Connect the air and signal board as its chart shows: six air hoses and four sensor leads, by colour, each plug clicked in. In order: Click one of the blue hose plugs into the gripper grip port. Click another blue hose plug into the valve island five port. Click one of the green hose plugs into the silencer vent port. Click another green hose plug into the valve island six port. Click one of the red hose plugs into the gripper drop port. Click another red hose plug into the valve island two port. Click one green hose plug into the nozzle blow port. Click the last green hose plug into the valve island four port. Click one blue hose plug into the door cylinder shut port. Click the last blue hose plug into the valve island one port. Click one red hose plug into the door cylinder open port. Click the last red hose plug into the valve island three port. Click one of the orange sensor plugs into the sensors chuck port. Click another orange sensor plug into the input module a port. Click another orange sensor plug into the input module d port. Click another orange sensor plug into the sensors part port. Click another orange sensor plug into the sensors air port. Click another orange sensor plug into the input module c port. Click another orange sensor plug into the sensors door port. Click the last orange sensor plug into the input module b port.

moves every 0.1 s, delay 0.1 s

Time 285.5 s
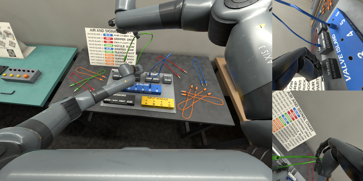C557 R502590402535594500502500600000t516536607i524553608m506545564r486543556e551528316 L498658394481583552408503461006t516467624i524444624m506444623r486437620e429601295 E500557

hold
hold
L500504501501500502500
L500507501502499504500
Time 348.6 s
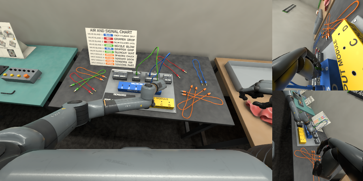C557 R617602303501600501437500577010t517528608i526565609m506543575r487540566e611531205 L537660363493583556408516465005t512465624i524444623m506442623r484419621e439604294 E500557

L498515499504500502500e502504495
L495512499502502495500
L494511499500501495500
L495510499
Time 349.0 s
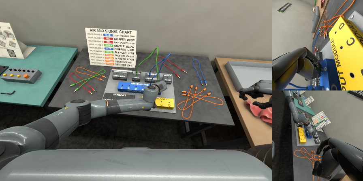C557 R616603303500600501437500577010t517528608i526565609m506543575r487540566e610531205 L536662363490579560407515465005t511466624i524445622m506442624r484419621e440604293 E500557

L497504500
L498499500
L498498500
hold
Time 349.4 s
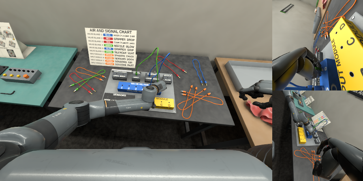C557 R616603303500600501437500577010t517528608i526565609m506543575r487540566e610531204 L536661362491580559408516465006t512466624i524445622m506442624r484419621e438604293 E500557

hold
hold
hold
hold
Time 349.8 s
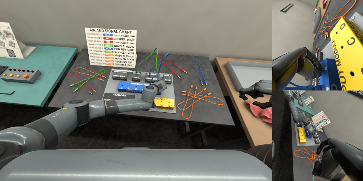C557 R616603303500600501437500577010t517528608i526565609m506543575r487540566e610531204 L536661362491580559408516465006t513466624i524445622m506442624r484419621e438604293 E500557

hold
L499500500t505485496i499507497m500510495
Lt502495499i500503499m500504499
Lt500501500i500499500m500499500
L499499500t500501500i500499500m500499500r500498500
Lt500502500i500498500m500498499r500497500
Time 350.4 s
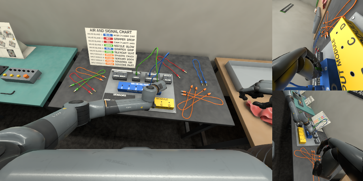C557 R616603303500600501437500577010t517528608i526565609m506543575r487540566e610531204 L536661363491580559408516465008t513467624i524444623m506441625r484419621e439604293 E500557

Lt500502500i500498500m500498499r500496500
Lt501506499i501494500m500495499r499494500
Lt502507499i501488501m500492500
L500497496t503505499i501488501m500494500r500498500
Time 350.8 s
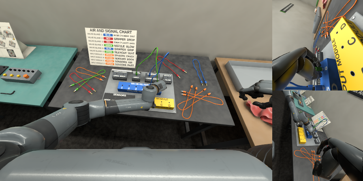C557 R616603303500600501437500577010t517528608i526565609m506543575r487540566e610531204 L536661363491580559408516465014t513470624i525440623m506438624r484415621e439604293 E500557

L501493492t503502500i501494502m500498501r500501500
L502489488i500500501r500503500
L503485484i500503500r500504500
L504480478t501499500i500503500r500504500
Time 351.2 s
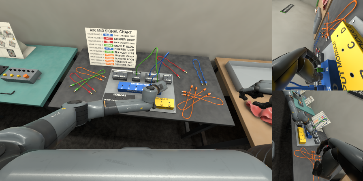C557 R616603303500600501437500577010t517528608i526565609m506543575r487540566e610531204 L536658359491580559408516465027t516475624i526430625m506432625r484413621e437604292 E500557

L503477474r500505500e492499501
L500476472499498500500r500505500e491499500
L495477472498496500500r500505500
L483481475496493499500r500504500
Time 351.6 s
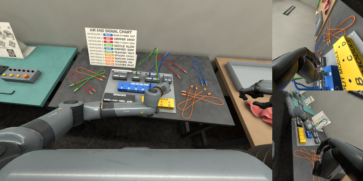C557 R616602303500600501437500577010t517528608i526565609m506543575r487540566e610531204 L537648349491580559408516464024t517474624i525433625m506433625r484419621e433604292 E500557

L471486479493489498500r500504500
L460489483491486498500r500505500
L454492486491484498500r500505500e472503483
L452494490491484497500r500505500e470501482
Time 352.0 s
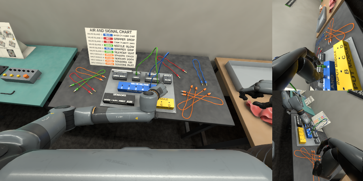C557 R616603303500600501437500577010t517528608i526565609m506543575r487540566e610531204 L526642338485586549415514450024t517474624i525433625m506433625r485424621e424606287 E500557

L452495493492485497500r500505500e468500480
L450497497493487497500r500504500e466496480
L449498502495489497500r500504500e464491480
L449499505496491498500
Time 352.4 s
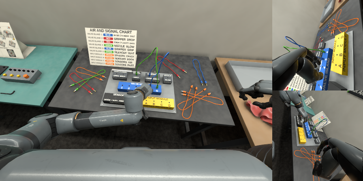C557 R616603303500600501437500577010t517528608i526565609m506543575r487540566e610531204 L505639334481592535428511431024t517474624i525433625m506433625r485430621e410605279 E500557

L449500506496492498500
L449500507496492497500
L449499507496492497500
L450499506496492498500e469475480
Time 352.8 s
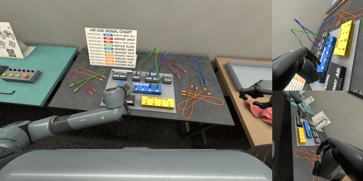C557 R617603303500600501437500577010t517528608i526565609m506543575r487540566e610531204 L482639337481594527438509422024t517474624i525433625m506433625r486432621e394599269 E500557

L449499506496492498500e471471481
L449499506496492497500e473470479
L450499506497492497500e477469480
L452500510497493497500
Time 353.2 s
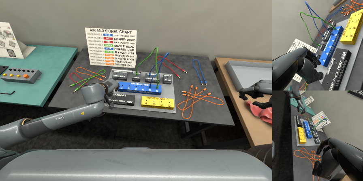C557 R617603303500600501437500577010t517528608i526565609m506543575r487540566e610531204 L460639339482597519448507415024t517473624i525433625m506433625r486433621e381587260 E500557

L454500516497493497500
L458500524498494498500
L461500529498495499500
L461500527498496498500
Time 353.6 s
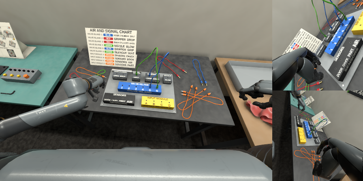C557 R617603303500600501437500577010t517528608i526565609m506543575r487540566e610531204 L440638346485598513457506410024t517473624i525433625m506433625r486433621e375575255 E500557

L458500522499496498500
L452501513499496498500
L449500506499496498500
L447500502499496498500
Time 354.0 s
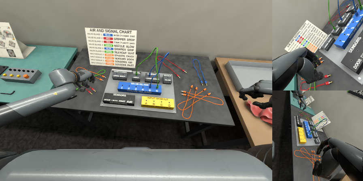C557 R616603303500600501437500577010t517528608i526565609m506543575r487540566e610531204 L422639355488599510463504407024t517473624i525433625m506433625r486433621e372567255 E500557

L447500501499496498500
L447501501498495498500
L447501500498495499500
L448500499499496498500
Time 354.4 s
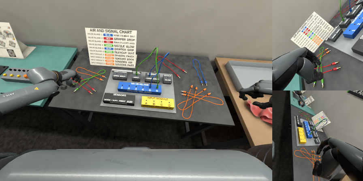C557 R617603303500600501437500577010t517528608i526565609m506543575r487540566e610531204 L398639357490599507470503405024t517473624i525433625m506433625r486433621e370556252 E500557

L448500497499496498500
L447500496499496498500
L446501494498496498500
L447501493498495498500
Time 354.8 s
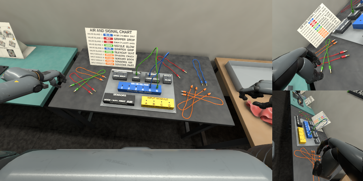C557 R616603303500600501437500577010t517528608i526565609m506543575r487540566e610531204 L375639356493600505476503403024t517473624i525433625m506433625r486433621e370548253 E500557

L449501490498495498500
L453501483498496498500
L457501476499496498500
L461501470499496498500
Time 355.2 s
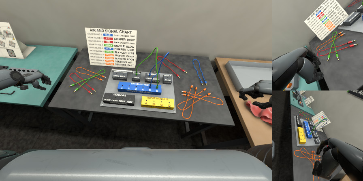C557 R617603303500600501437500577010t517528608i526565609m506543575r487540566e610531204 L353639351497600502482501402024t517473624i525433625m506433625r486433621e370547252 E500557

L465503468498496498500
L473506477499496498500
L483508488499497499500
L492507495
